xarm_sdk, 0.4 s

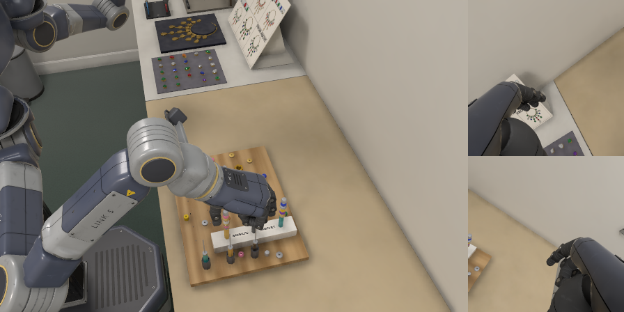R 486 -455 408, 3 1 -100, 100 -7 3, 54, tips 15 0 124, 15 93 125, 6 44 75, -10 40 66, -21 39 60. L 505 337 417, 0 0 -100, -100 0 0, 96, tips 15 12 123, 21 -106 124, 4 -106 125, -13 -107 122, -28 -104 102. Base. Camera 390 -814 974, 15 65 -74, 97 -23 -1
right.set_servo_cartesian([486.2, -454.5, 408.2, 178.2, -0.8, 86.2])
right.set_gripper_position(478)
right.move_thumb(15.3, -0.5, 124.3)
right.move_index(15.0, 93.3, 125.1)
right.move_middle(6.0, 43.7, 74.6)
right.move_ring(-10.1, 39.9, 66.4)
right.move_little(-21.0, 39.0, 60.1)
left.set_servo_cartesian([504.9, 337.4, 416.9, 179.9, 0.0, -90.0])
left.set_gripper_position(850)
left.move_thumb(15.1, 12.0, 123.1)
left.move_index(21.1, -105.7, 124.2)
left.move_middle(4.0, -106.2, 125.3)
left.move_ring(-12.5, -106.9, 121.5)
left.move_little(-28.1, -104.4, 102.2)
base.move(0.0, 0.0, 0.0)

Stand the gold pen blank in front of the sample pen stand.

right.set_servo_cartesian([484.1, -425.6, 385.9, 178.3, -3.2, 72.6])
right.set_gripper_position(249)
right.move_thumb(15.9, 17.8, 106.6)
right.move_index(16.6, 72.8, 107.8)
right.move_middle(6.2, 43.6, 74.6)
right.move_ring(-10.2, 40.1, 66.7)
right.move_little(-20.7, 39.1, 59.8)
left.set_servo_cartesian([504.9, 337.5, 417.1, 179.9, 0.0, -90.0])
base.move(0.1, 0.1, 0.0)
